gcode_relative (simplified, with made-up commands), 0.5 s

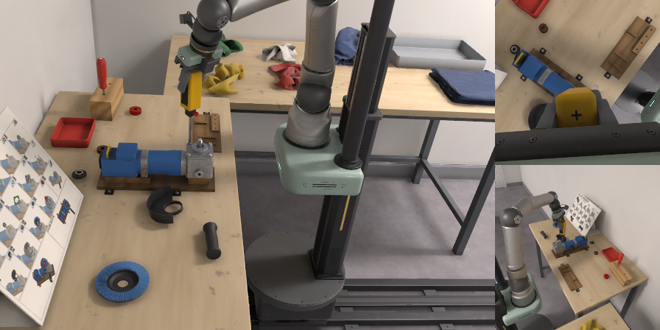R 434 247 281, 23 -26 -94, -75 -66 -1, 42. Camera 419 1464 847, -11 -83 -55, -99 7 8

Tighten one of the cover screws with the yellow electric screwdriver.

G91 G1 X0.4 Y-0.1 Z-0.4 A0.0 B0.0 C0.0 S1.4
